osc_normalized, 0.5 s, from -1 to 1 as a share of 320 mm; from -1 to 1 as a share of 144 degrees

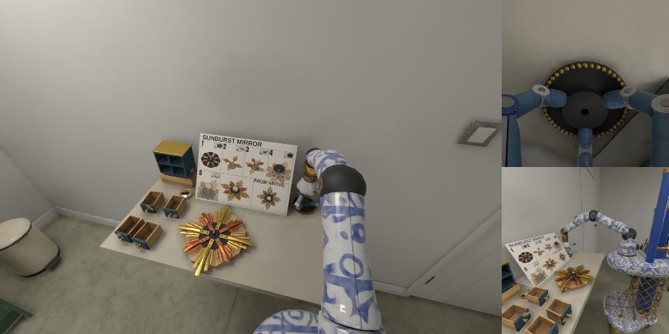R 650 -54 13, -1 0 -100, 19 98 0, 46, tips 0 -32 135, 27 15 134, -26 15 134. Base. Camera 26 155 716, 78 4 -63, 5 -100 0

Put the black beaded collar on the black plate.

[-0.205, 0.053, 0.177, 0.000, 0.000, 0.000, 0.56, 0.000, 0.000, 0.000, 0.000, 0.000, 0.000, 0.000, 0.000, 0.000, 0.000, 0.000, 0.000]
